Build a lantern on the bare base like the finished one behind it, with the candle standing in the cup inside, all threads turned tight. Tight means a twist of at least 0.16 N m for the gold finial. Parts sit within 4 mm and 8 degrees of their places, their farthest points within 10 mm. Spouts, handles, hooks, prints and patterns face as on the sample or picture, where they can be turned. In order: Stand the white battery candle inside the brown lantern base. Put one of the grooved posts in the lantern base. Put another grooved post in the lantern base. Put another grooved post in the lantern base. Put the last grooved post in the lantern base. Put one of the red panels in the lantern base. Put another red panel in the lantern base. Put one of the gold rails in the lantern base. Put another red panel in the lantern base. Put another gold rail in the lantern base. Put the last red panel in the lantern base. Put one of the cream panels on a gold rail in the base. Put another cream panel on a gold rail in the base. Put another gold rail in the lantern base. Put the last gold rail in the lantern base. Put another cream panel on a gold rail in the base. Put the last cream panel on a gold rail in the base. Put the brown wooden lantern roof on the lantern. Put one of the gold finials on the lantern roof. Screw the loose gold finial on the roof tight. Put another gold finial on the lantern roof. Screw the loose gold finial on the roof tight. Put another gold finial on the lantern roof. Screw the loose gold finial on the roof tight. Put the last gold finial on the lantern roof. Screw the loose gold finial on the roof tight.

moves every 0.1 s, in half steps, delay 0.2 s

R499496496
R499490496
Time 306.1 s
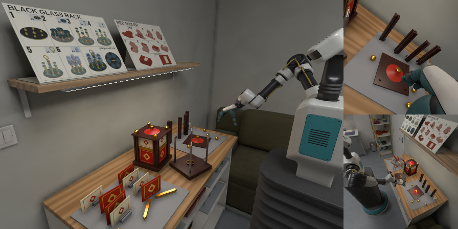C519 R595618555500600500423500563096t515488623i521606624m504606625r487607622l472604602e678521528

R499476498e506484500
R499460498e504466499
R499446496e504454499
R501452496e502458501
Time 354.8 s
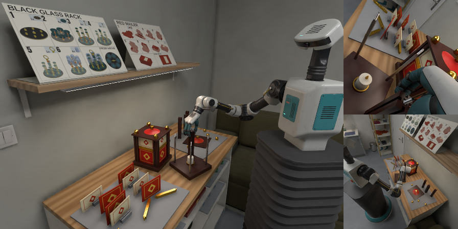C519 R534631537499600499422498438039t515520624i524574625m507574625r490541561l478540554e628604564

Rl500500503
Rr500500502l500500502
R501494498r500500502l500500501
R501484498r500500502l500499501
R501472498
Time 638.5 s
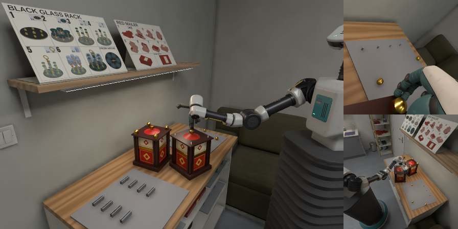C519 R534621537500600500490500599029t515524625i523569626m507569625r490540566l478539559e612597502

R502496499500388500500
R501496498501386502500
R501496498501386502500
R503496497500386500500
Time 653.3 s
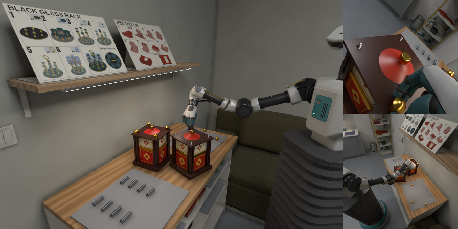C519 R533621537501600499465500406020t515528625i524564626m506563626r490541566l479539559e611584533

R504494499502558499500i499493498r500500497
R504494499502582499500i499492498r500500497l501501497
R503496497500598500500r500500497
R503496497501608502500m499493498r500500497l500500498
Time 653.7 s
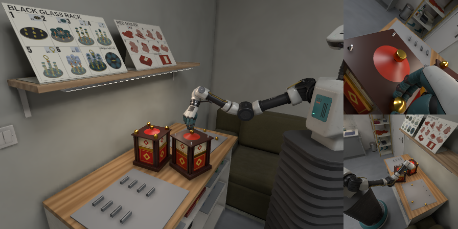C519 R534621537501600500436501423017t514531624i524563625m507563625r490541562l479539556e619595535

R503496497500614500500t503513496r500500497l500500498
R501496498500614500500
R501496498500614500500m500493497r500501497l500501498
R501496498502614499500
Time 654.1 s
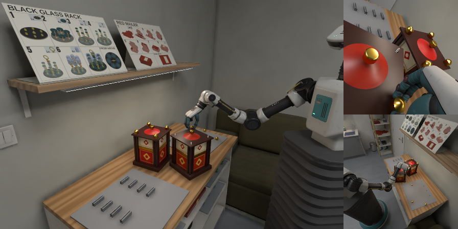C519 R534621537500600500401500488017t515530624i524563625m506562625r490540559l479540553e627608528

R501496498502616499500
R501494498502614499500t502514496m500495498r499501499l500501499
R501496498502614499500
R501496498501614498500
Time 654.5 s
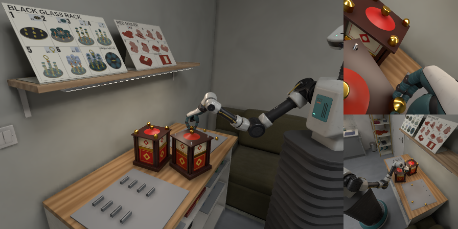C519 R534621537499600499421500561017t515530624i524563625m506562625r490541557l479541552e624610511

R501494498501614498500
R501494498501610498500
R502494499502600499500
R502494499500586500500t502510498i499496499m500497499
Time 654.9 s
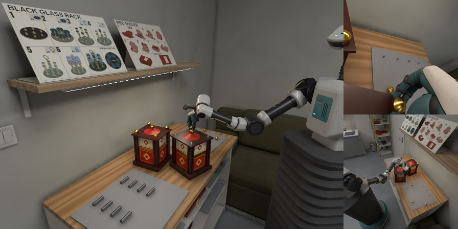C519 R534621537500600500486500599017t514530624i524562625m506562625r490542556l478541551e613598502

R504494499499562498500t501502500i500499500m500499500
R504494499499536498500t501499500i500502500m500501500
R504494499499504498500t501497500i500504500m500503500
R503496497500476500500t502496500i500505500m500505500
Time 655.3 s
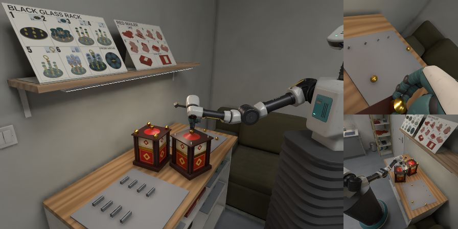C519 R534621537500600500530500595020t513528625i524563626m506563626r490542556l478541551e605583501

R503498497498448501500
R503498497498424501500t501499500i500503500m500503500r500500501l500500501
R504496499500404500500r500499504
R504496499502392499500r500499503l501498505
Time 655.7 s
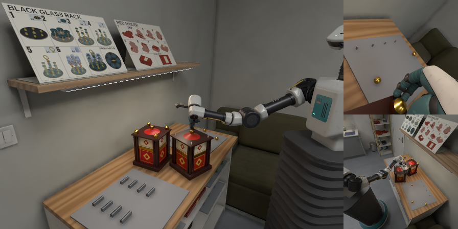C519 R533621537500600499500501600028t515525625i524568626m506568626r490542557l478541551e611594502

R503496497500388500500i499500500r500499507l500499503
R501496498500386500500l501498504
R501496498500386500500l501499503
R502496499500386500500r500500502l501499503
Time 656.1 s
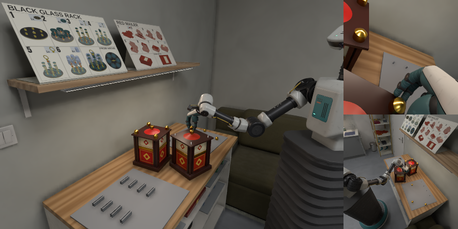C519 R534621537501600500432501573029t515525624i524569626m506568625r490540564l478540556e621608508

R503496497500386500500
R503496497498386501500r500500501
R503496497498386501500l500500501
R501496498498388501500
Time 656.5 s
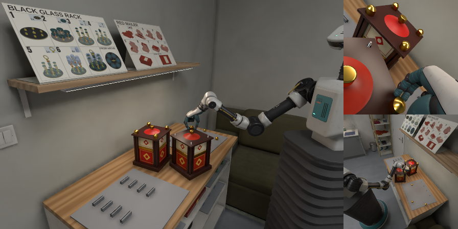C519 R534621537501600501400501504028t515525624i523569626m506568625r490540566l479539559e627610524

R502496499498386501500
R502494499498388499500t500506500i500495500m500495500
R504494499498398499500
R503496497498412501500t500505500i500494500m500495500
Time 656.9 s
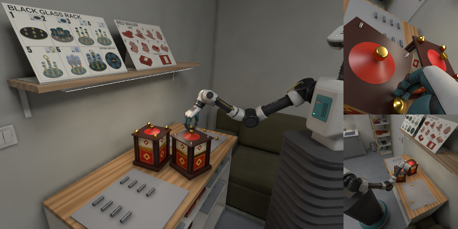C519 R534621537500600501426501433026t515526625i523568626m506567625r490540566l479539559e622599535

R503494497498434501500t500500499m500499500
R503494497500456500500t500506498i500497499m500498499
R503496497500478500500t501512497i499495498m500496498r500500497l501501498
Rt501515496i499494498m500494497
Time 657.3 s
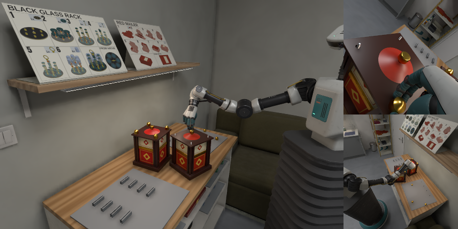C519 R533621537500600500465500406020t515529624i524564626m506563625r490540566l479539559e612585533

Ri499493498r500500497l501501497
Rt500509498i500495499m500496499r500500497
Rl500500498
Rr500500497l500500498
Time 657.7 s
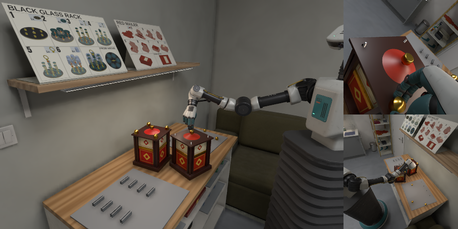C519 R533621537500600500468500405018t515530624i524564626m506563625r490540562l479540556e611583532

R505494497l500500498
R507494496i499495498r500501497l500501498
hold
Rt501512497i499495498r500501497l500501498
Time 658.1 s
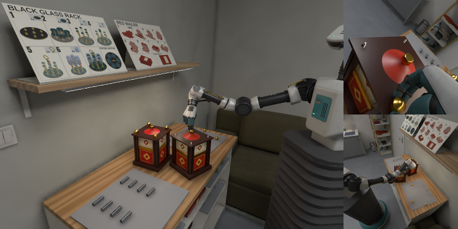C519 R534621537500600500468500405018t515530624i524564625m506562625r490540559l479540554e611583532

Rt502513496i499494498m500495498r500501498
Rt502514496l500501498
Rr500501499
R505494497500506500500i499493498r500501499
R505494497500518500500
R505494497500538500500
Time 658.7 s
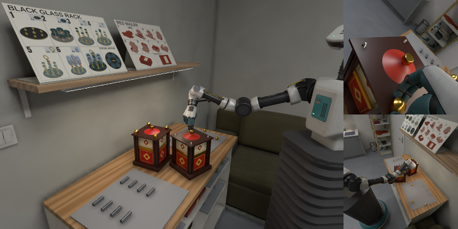C519 R534621537500600500468500405017t514530624i524564625m506562625r490542556l478542551e612584533

R506494498500562500500
R505494497500586500500
R505496497502604499500t504514496m500493497
R505494497500612500500
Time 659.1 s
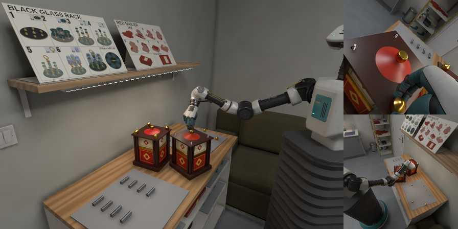C519 R534621537500600500441500420017t513531624i524563625m506563625r490543556l478542551e620596535

R503494497501614502500
R503494497501616502500
R503494497502616501500t505513496m499493497
R503494497502616499500
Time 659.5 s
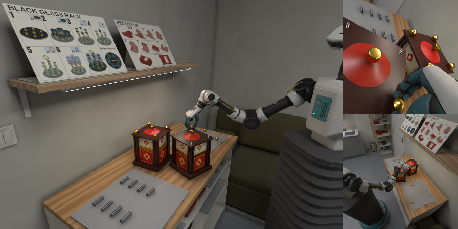C519 R534621537500600500402500481017t513531624i524564625m507563625r490543556l478542551e627609528

R503494497502616499500
R501494498502616499500
R501494498502614499500
R501494498502614499500
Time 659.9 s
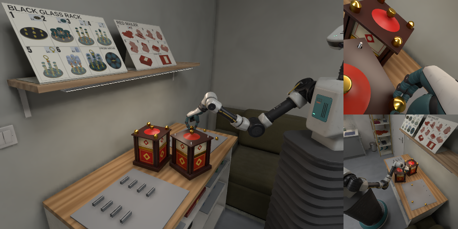C519 R534621537500600499417501556017t515531624i524564625m506563625r490543556l478542551e623609511

R502494499502616499500
R502494499504612499500
R502494499504600499500
R504494499502580501500t501507498i499496499m500498499
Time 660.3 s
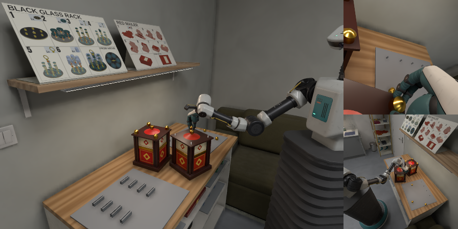C519 R534621537500600499481501598017t516531624i524564625m506562625r490543556l478542551e613597502

R504494499501556502500t500501500i500501500m500501500
R504494501500532500500t500498500i500503500m500502500
R504494501500514500500t501497500i500505500m500504500
R504494499t501498500i500503500
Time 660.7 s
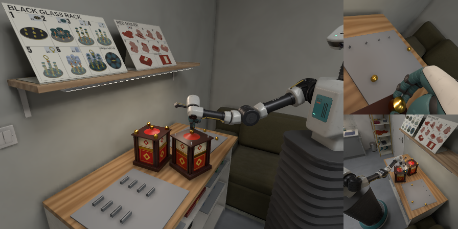C519 R534621537500600500530500595020t515529624i524565625m506563625r490543556l478542551e605583501

hold
hold
hold
hold
